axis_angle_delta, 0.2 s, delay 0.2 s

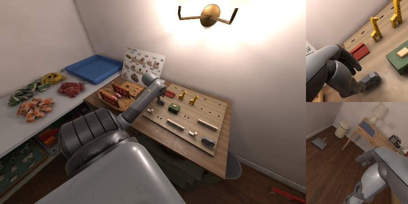R 421 -437 340, 0 0 -100, 36 -93 0, 96, tips 17 -13 122, 29 106 123, 6 107 125, -18 107 121. L 491 466 95, -1 0 -100, -96 -29 1, 27, tips 17 -25 123, 25 -69 125, 6 -69 125, -13 -40 66. Base. Head 52 46. Camera 101 63 613, 43 55 -72, 78 -62 0

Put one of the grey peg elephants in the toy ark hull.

right position: 0.0 0.0 0.0; thumb: 0.0 0.0 0.0
left position: 0.1 -0.1 -0.2; rotation: 0.02 -1.00 -0.09 0.3; gripper: 2.7; thumb: 0.0 0.0 0.0; index: 0.0 0.0 0.0; middle: 0.0 0.0 0.0; ring: 0.0 0.0 -0.1
base: 0.0 0.0 0.0
